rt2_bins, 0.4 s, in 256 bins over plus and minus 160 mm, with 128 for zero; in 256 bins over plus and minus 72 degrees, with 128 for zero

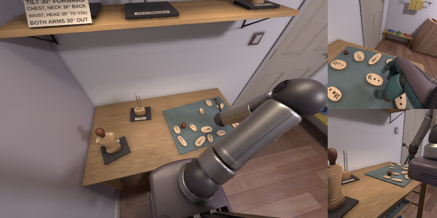R 406 -355 85, 46 -1 -89, -2 -100 0, 34, tips 15 13 124, 15 80 126, 6 44 74, -10 40 66, -22 39 60. Base. Camera 15 136 805, 61 -13 -78, -21 -98 0

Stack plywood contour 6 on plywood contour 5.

0 128 122 120 128 128 127 165 128 128 128 128 128 128 128 128 128 128 128 128 128 128 128 128 128 128
